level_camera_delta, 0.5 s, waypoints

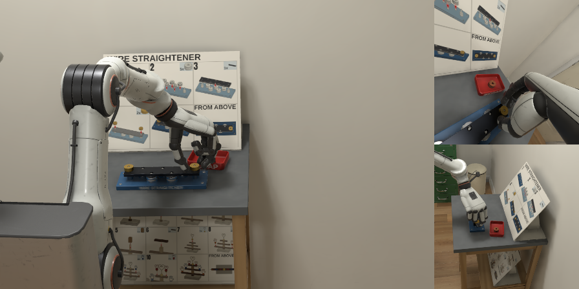R -105 933 1766, 0 100 0, 88 0 47, 31, tips 21 40 176, 34 92 178, 9 92 178, -14 57 94, -30 55 85. Camera 994, -2 45 90, 100 4 0

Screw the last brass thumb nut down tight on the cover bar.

R501501499501452501488t500505500i500492500m500492500r500500500l500500500
